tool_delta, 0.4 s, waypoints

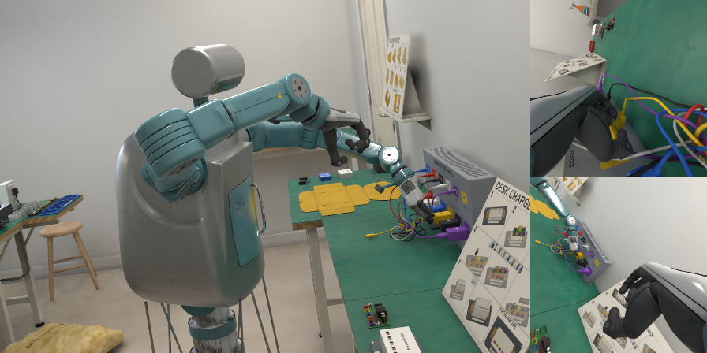R 152 252 1287, 22 97 13, 82 -26 50, 18, tips 17 24 106, 17 70 108, 7 43 74. L 407 555 1749, 53 85 -2, 10 -4 99, 12, tips 16 -27 106, 17 -66 108, 6 -43 75. Base. Camera 1424, -3 20 98, 99 15 0

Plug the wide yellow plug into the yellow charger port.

R500500500500500500501t500500500i500500500m500500500 L524497488500504490499t500499500i500501500m500500500 B500500500
